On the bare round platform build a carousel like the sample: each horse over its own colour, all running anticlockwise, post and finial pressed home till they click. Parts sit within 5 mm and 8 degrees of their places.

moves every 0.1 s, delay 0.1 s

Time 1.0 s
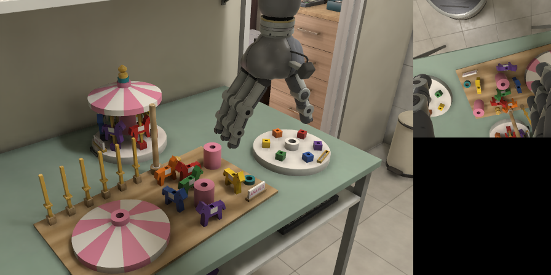C530 R530589421500600500408500460152t500408676i530590678m500590678r470590678e602472374

hold
B501500503
B503500511
B506500522
B509500534
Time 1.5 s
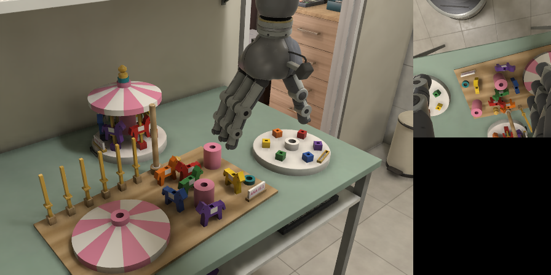C530 R528589420500600500409500458152t500408676i530590678m500590678r470590678e602472374

R499500499 B511500544
B513501553
B515501560
B517501565
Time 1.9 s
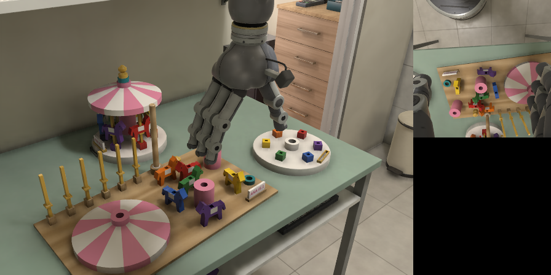C530 R515589408500600500416500445152t500408676i530590678m500590678r470590678e595472374

B519501570
B520501574
R500500499 B520501577
B520502577
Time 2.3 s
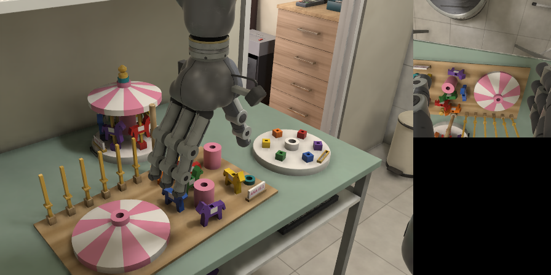C530 R499589388500600500430500428152t500408676i530590678m500590678r470590678e585472372

B519502575
B518501571
B517501566
B516501561
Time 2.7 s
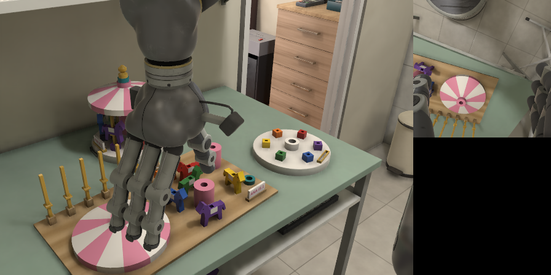C530 R487589363500600500448500414152t500408676i530590678m500590678r470590678e574472367

B514501554
B512501545
R500500501 B510501535
B507501524
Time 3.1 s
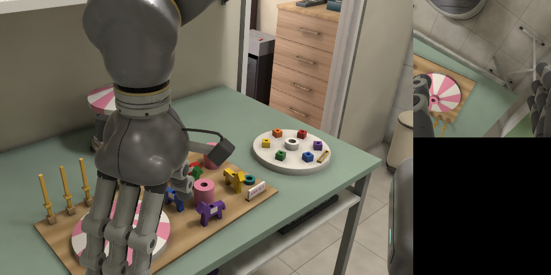C530 R483589345500600500463500407152t500408676i530590678m500590678r470590678e568472363

B503500514
R501499502
R501499501
hold
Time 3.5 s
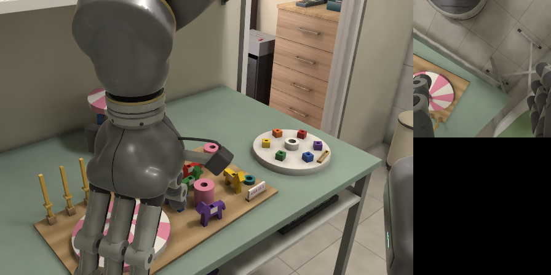C530 R482589341500600500466500406152t500408676i530590678m500590678r470590678e566472361

hold
R499500504500501500500t500506500i500494500m500494500r500494500
R499501510500502500500t500512500i500488500m500488500r500488500
R497502515500503500500i500489500m500489500r500489500
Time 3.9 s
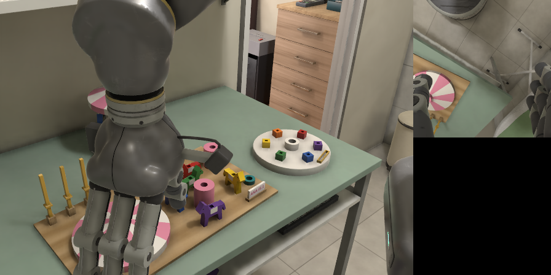C530 R482589342500600500465500406152t500411677i530586679m500586679r470586679e566472361

R496502518501504500500t500509499i500490499m500490499r500490499
R495503523501506500500t500507499i500490499m500490499r500490499
R495504528501508500500t500507500i500489500m500489500r500489500
R493504534502511500500t500507500i500488500m500488500r500488500
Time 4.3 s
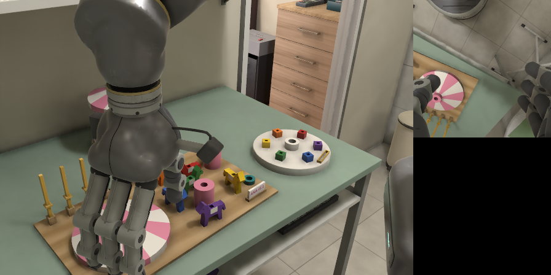C530 R480591351500600501458501409125t500423676i530571678m500571678r470571678e565472363

R492503539502514500500t500507500i500488500m500488500r500487500
R492503540502516500500t500508500i500488500m500488500r500488500
R492503542503517501500t500508499i500488500m500488500r500488500
R492502541503518501500t500509499i500488500m500488500r500488500
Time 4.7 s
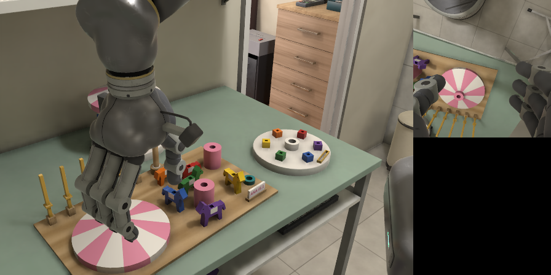C530 R476592368501600504439504421103t500431676i530557678m500557678r470557678e562473365

R492502541503519501500t500510500i500488500m500488500r500488500
R491502541503521501500t500510500i500488500m500488500r500488500
R491501542503522502500t500511500i500488500m500488500r500488500
R492502541504521502500t500511500i500488500m500488500r500488500
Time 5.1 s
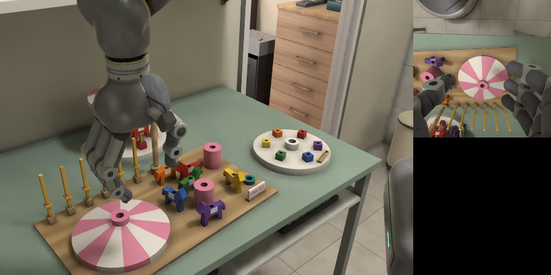C530 R472593387501600508417505444078t500441676i530543678m500543678r470543678e557475368

R492502541504521502500t500511500i500495500m500495500r500495500
R492502541503522502500t500512500i500495500m500495500r500495500
R492502541503522503500t500512500i500496500m500496500r500497500
R491502541504522503500t500512500r500497500
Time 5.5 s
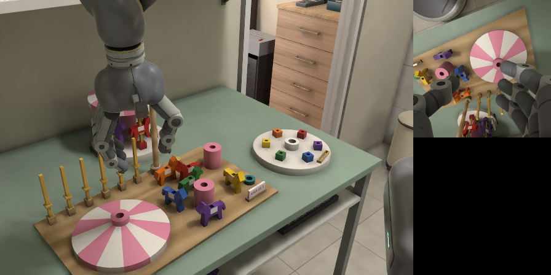C530 R468594406502599512403505475057t500454676i530534678m500534678r470534678e552478371

R491502541504522503500t500501500i500499500m500499500r500499500
R491503541504521503500t500504499i500496499m500496499r500496499
R492504541504520503500t500505500i500499500m500499500r500499500
R492505541503518504500t500506499i500498500m500498500r500498500
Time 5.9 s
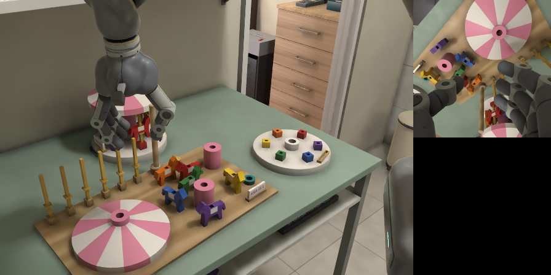C530 R464595424503599517400501509046t500461676i530531678m500531678r470531678e544483375

R492505540503517504500t500502500i500501500m500501500r500501500
R492506538503516503500t500502500i500499500m500499500r500499500
R493507536503514503500i500501500m500501500r500501500
R493507534503512503500
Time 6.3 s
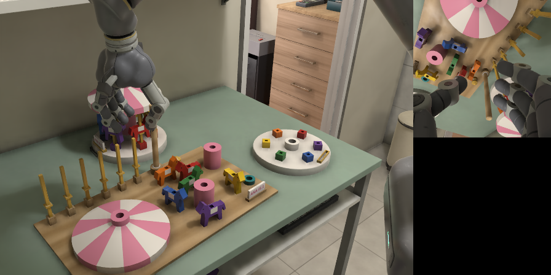C530 R461598442503598520406496535042t500465676i530530678m500530678r470531678e537490380

R494506532502510503500
R495507526502508502500
R496507521501506501500
R497506516501504501500
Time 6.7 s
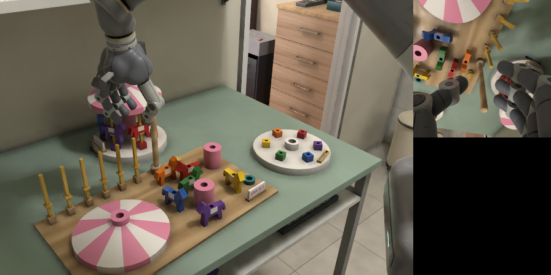C530 R458601455503598522413492548042t500466676i530531678m500531678r470531678e531496386

R497505513501502501500
R498504509501502501500
R498503507
hold
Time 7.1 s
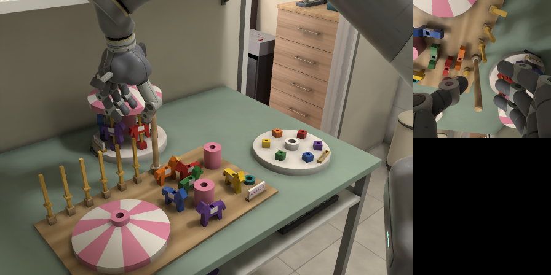C530 R457603460503597523415491552042t500466676i530531678m500531678r470531678e528500389

hold
hold
hold
hold
R502505503
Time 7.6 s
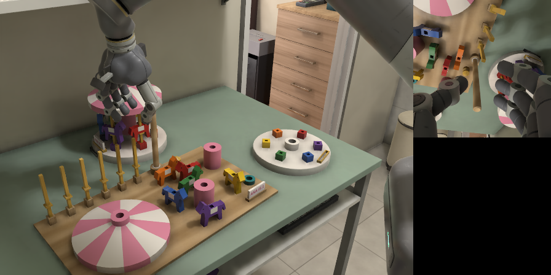C530 R457603461503597523415491551042t500466676i530531678m500531678r470531678e528500389

R504511506
R506517509
R507522511
R508524512
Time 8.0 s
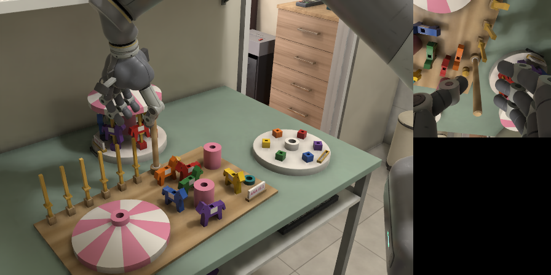C530 R458608463503597523415491551042t500466676i530531678m500531678r470531678e527502391

R508524513
R508524513e495510507
R508523512
R507521510
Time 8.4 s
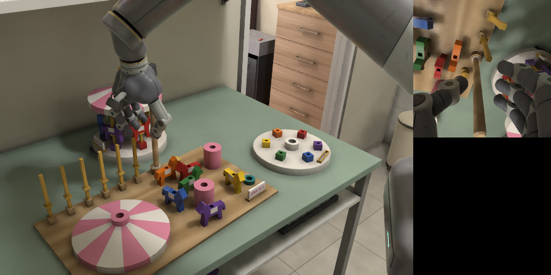C530 R462619469503597523415491551042t500466676i530531678m500531678r470531678e525506395

R505518509
R504513507
R503507505
R502503502
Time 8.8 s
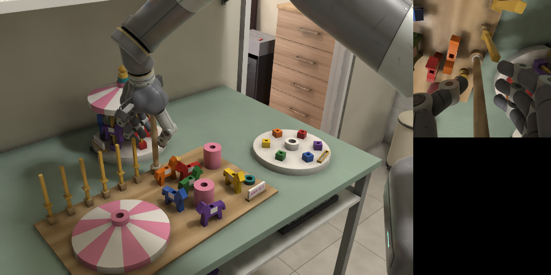C530 R464627473503597523415491552042t500466676i530531678m500531678r470531678e524510398

hold
hold
hold
Rt500507501m500496501
Rm500493499
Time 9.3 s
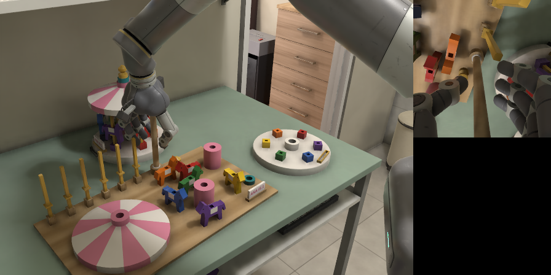C530 R465628473503597523415491551041t500466676i530531678m500531678r470531678e524510398

Rt500508500m500493499
Rt500507499m500492498
Rm500493498
Rt500504500m500494499
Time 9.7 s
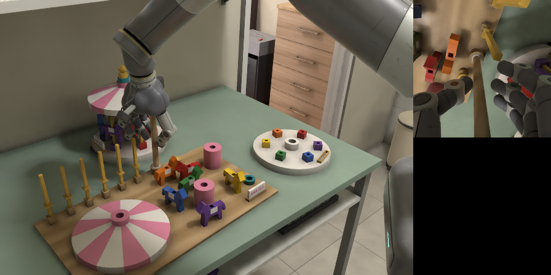C530 R465628473503597523415491551025t500474676i530531678m500523677r470531678e524510398

Rm500494499
Rm500495499
Rm500494499
Rm500494499
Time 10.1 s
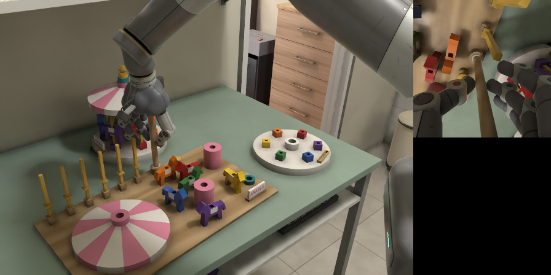C530 R465628473503597523415491551015t500477676i530531678m500516675r470531678e524510398

hold
Rm500494499
R500499500t500501499
R500495500t500502498
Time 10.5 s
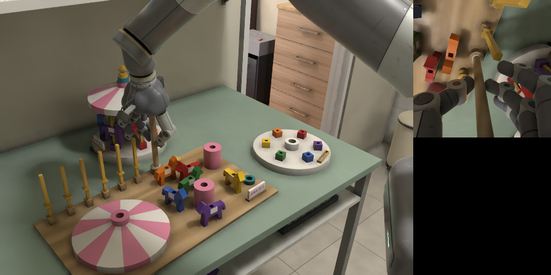C530 R465627473503597523415491551013t500476676i530531678m500513676r470531678e524510398

R500489500t500503498m500495498
R500482500t500505497
R500479500t500506498
R500483500
